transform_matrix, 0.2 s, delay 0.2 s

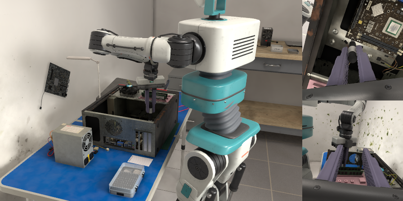R 448 -224 354, -23 97 1, 97 23 0, 42. L 347 58 153, 0 -1 -100, 59 81 -1, 17. Base. Camera -555 1032 739, 63 -68 -38, -73 -68 1
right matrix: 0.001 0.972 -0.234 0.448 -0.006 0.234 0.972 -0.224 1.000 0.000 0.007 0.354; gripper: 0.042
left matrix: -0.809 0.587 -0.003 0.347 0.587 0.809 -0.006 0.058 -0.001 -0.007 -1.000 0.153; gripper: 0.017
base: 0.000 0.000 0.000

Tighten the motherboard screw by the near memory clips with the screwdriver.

right matrix: 0.002 0.972 -0.235 0.448 -0.006 0.235 0.972 -0.223 1.000 0.000 0.006 0.353
left matrix: -0.620 0.785 0.001 0.346 0.785 0.620 0.001 0.057 0.000 0.001 -1.000 0.152; gripper: 0.000
